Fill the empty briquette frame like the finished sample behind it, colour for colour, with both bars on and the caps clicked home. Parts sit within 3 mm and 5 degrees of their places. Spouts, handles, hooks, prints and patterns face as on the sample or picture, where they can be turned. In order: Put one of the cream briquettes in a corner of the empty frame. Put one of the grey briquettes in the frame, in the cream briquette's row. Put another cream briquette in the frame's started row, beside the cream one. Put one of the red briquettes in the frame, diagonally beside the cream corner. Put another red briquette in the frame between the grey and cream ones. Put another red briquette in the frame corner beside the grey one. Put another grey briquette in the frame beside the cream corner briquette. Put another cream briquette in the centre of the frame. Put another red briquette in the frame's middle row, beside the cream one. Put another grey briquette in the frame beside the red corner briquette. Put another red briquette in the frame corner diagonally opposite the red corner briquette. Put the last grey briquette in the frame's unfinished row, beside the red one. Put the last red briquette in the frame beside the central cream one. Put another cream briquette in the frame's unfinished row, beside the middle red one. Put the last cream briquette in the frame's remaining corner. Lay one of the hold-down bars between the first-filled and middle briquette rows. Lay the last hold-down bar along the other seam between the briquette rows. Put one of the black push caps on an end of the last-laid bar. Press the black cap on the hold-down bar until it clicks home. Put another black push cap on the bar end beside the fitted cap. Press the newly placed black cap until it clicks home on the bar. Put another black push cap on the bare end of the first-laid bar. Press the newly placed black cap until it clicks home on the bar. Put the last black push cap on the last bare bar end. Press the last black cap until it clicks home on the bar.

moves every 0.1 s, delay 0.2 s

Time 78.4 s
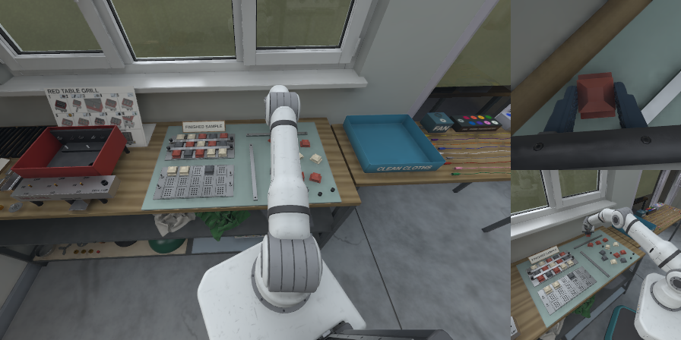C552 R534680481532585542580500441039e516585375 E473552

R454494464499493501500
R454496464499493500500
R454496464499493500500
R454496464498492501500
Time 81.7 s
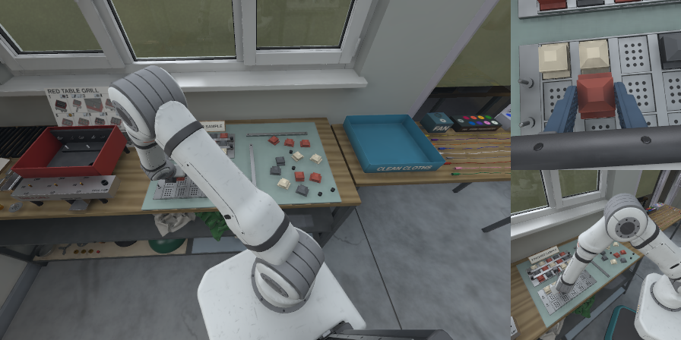C552 R412677385497585553600500505039e452548326 E473552

R500517499501500500500
R500516499
R500513500
R501509500
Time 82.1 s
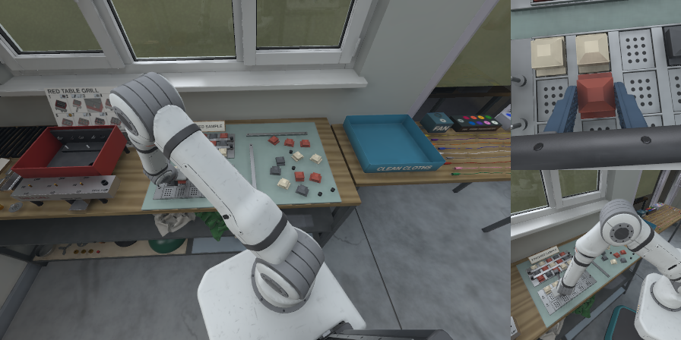C552 R412684385497584554600500505039e449552328 E473552

R500505500
R500502500
R500501500500500500510
R501500500500500500508
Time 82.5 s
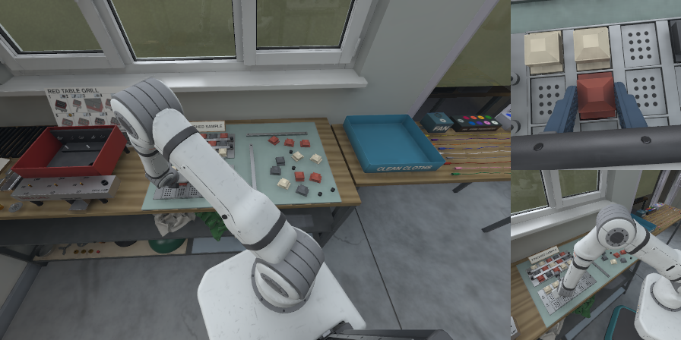C552 R412686385497584554600500505039e448555329 E473552

hold
R500500500
hold
hold
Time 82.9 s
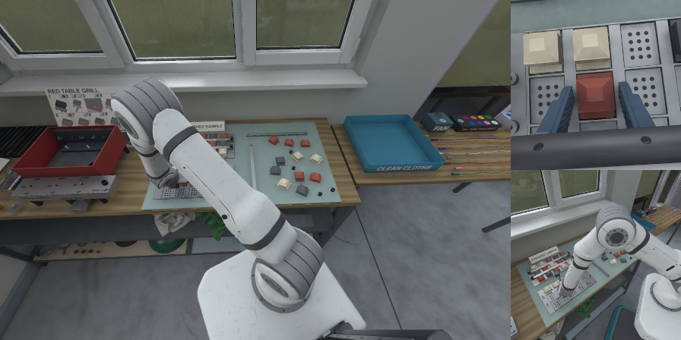C552 R413687385497584554600500505047e448555329 E473552

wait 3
R500494500
R502488501
R508481505498498499500
R517478510497497498500
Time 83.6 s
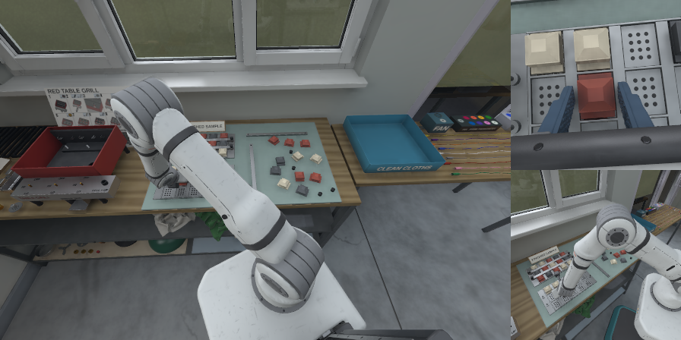C552 R413684385497584554600500505047e449553328 E473552

R527481516495496496500
R534488521494495495500
R536493522493494495500
R535496521493494495506
